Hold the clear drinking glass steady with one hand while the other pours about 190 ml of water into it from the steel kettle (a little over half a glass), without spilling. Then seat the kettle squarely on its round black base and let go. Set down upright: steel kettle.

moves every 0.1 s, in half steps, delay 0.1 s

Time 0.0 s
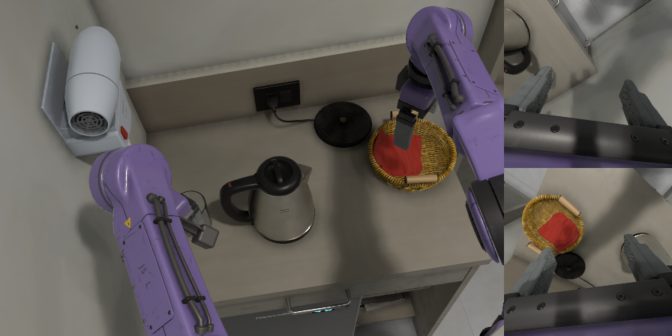C555 R555685397500600500438500422094e556618313 L450671330500600500438500422094e483631255

hold
R496500499500504500500
R488500498500508500500
R478502498500514500500
R472502497500520500500
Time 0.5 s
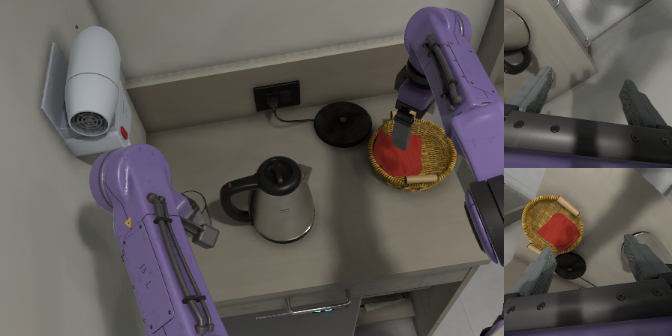C555 R554685396500600500434500425094e555618313 L450671331500600500438500422094e483631255

R464504495500528500500
R454506493500534500500
R446506493500540500500e486506497
R442506493500542500500e488506498
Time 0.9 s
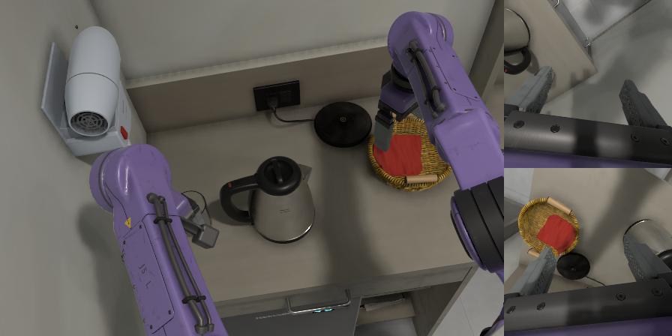C555 R546686396500600500420500439094e551620312 L450671331500600500438500422094e483631255

R442506493500544500500e492504498
R442506493500542500500e492504500
R442506493500544502500e497502504
R440506492500544502500e499502506
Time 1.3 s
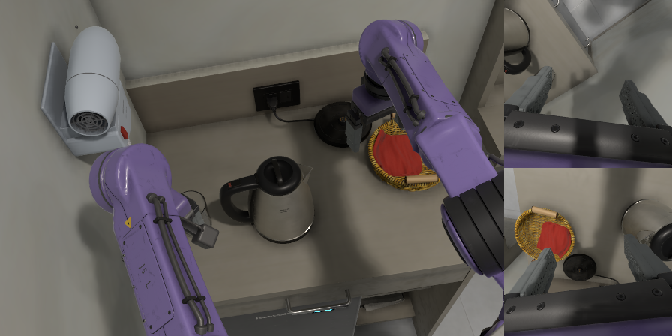C555 R535687395501600500407501463094e550620313 L450671330500600500438500422094e483631255

R440508492500544502500e500502508
R440506492500542500500e498502510
R442506493500544500500e498502510
R442506493500544500500e498502512
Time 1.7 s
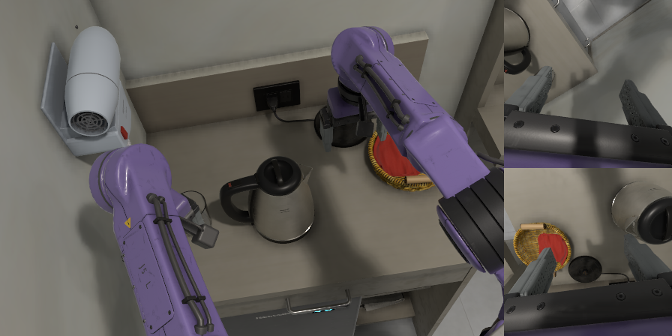C555 R524688393501600500400501490094e549621314 L450671331500600500438500422094e483631255

R442506493500544500500e497502514
R442506493500544502500e495504515
R442506493500544502500e495506515
R442506493502544500500e493508517
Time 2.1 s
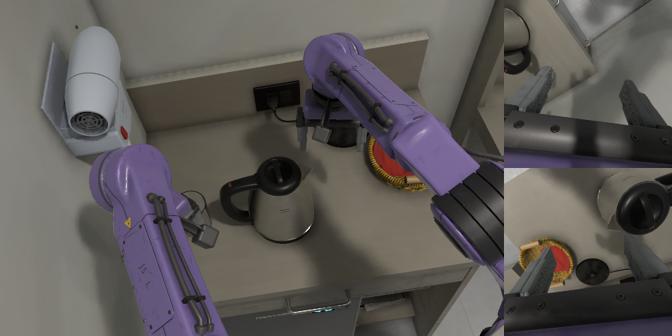C555 R514689392500600500402500518094e548622317 L450671331500600500438500422094e483631255

R440506492502542500500e492508519
R440506492500542500500e492508521
R440508492500544502500e489510522
R442506493500544502500e487512522
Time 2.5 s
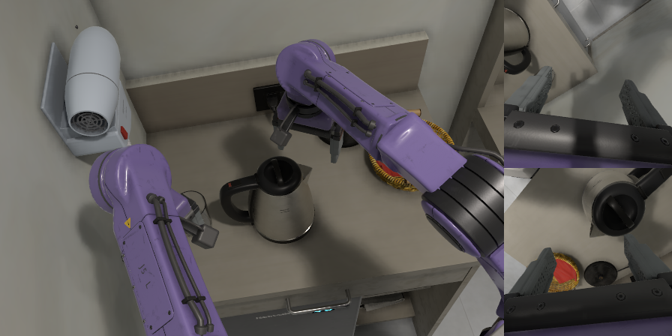C555 R503690391501600500410501544094e547623321 L450671330500600500438500422094e483631255

R442506493500544500500e482516519
R442506493500544500494e480518518
R440508492500544500500e476522516
R442506493502544502492e476522516
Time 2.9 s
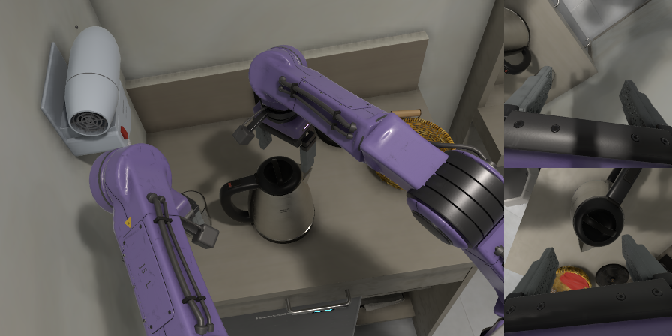C555 R493692390501600500424501565088e544626324 L450671331500600500438500422094e483631255

R442506493502544502500e476524516
R442506493500542500492e476528520
R442508493500542500500e473530521
R442510493500542500492
